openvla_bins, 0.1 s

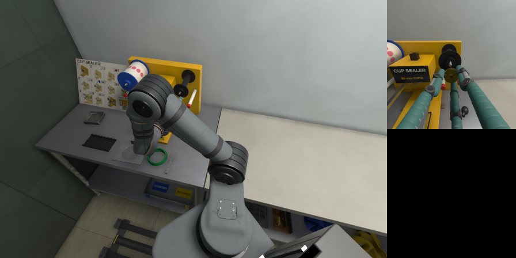R -82 -131 820, 30 -62 72, 73 -34 -60, 35. Base. Head -31 48. Camera 807, 0 -66 -75

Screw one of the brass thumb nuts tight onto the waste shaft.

128 123 131 133 129 122 0 128 128 128 128 128
